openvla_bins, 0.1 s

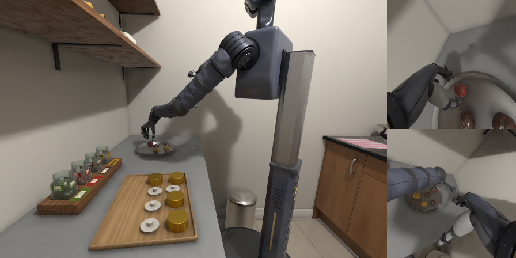R -33 -142 1041, -2 98 22, -78 -16 61, 96, tips 15 -12 123, 21 106 124, 4 106 125, -13 107 122, -28 104 102. L -298 64 1189, -2 98 22, 77 15 -63, 53, tips 15 -13 125, 24 -81 126, 6 -81 125, -10 -40 66, -21 -39 60. Base. Camera 395, 2 -98 -22

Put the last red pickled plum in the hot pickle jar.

128 128 128 128 128 128 255 128 128 128 128 128 128 128 128 128 128 128 128 128 128 128 128 129 129 128 128 128 141 128 128 128 128 128 128 128 128 128 128 128 128 128 128 128 128 128 128
